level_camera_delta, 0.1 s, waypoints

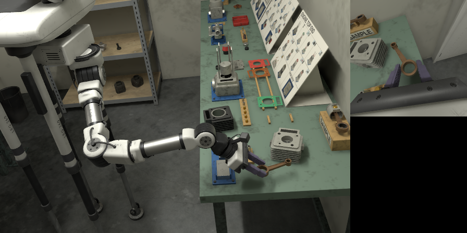R 161 847 854, 76 65 -10, -14 0 -99, 41. Base. Camera 912, -8 57 82, 99 15 0

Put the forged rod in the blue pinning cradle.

R460494507500466500490 B500500500
